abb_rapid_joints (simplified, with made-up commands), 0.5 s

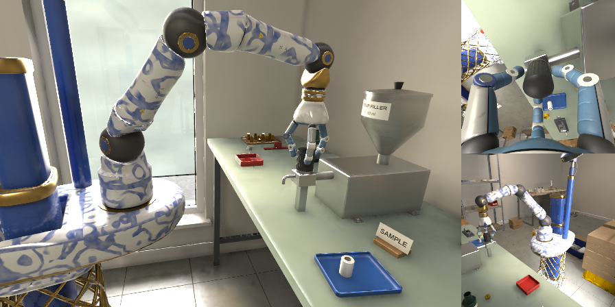R joints 59 35 54 81 -28 78 57, 512 -209 171, -1 1 -100, 46 -89 -2, 53, tips 0 -35 146, 30 17 147, -30 17 147. Torso joints 489. Base. Camera 16 -754 396, 42 86 -30, 90 -43 2
MoveAbsJ [59.4,35.4,53.7,81.3,-27.8,77.9,57.5], v10, fine, tool0;
g_MoveTo 53.2;
Set_thumb [0.0,-34.6,146.3];
Set_index [29.8,17.4,146.6];
Set_middle [-30.1,17.2,146.7];
Set_torso [489.2];
Set_base [0.0,0.0,0.0];

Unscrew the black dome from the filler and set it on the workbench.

MoveAbsJ [51.0,30.3,38.5,81.5,-18.2,74.8,117.3], v150, fine, tool0;
g_MoveTo 53.0;
Set_thumb [0.0,-33.8,146.2];
Set_index [29.9,17.9,146.6];
Set_middle [-30.2,17.4,146.7];
Set_base [0.1,-0.1,0.0];
